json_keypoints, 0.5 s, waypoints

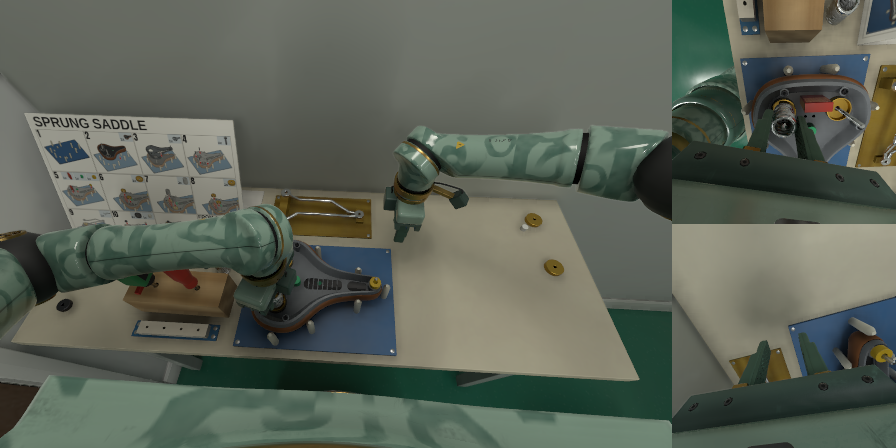R 479 -111 82, -1 0 -100, -100 4 1, 41. L 307 133 98, 2 8 -100, 97 -25 0, 31. Base. Camera 123 4 616, 56 4 -83, 6 -100 0
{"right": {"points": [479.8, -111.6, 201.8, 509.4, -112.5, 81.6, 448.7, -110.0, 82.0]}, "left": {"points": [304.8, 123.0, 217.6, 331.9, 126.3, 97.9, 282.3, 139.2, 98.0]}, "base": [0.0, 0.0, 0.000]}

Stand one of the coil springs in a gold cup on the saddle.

{"right": {"points": [479.5, -111.2, 202.2, 509.5, -112.3, 82.1, 448.8, -109.6, 82.3]}, "left": {"points": [305.8, 129.8, 208.4, 328.1, 128.4, 88.5, 286.0, 139.4, 88.4]}, "base": [0.3, 0.2, 0.000]}
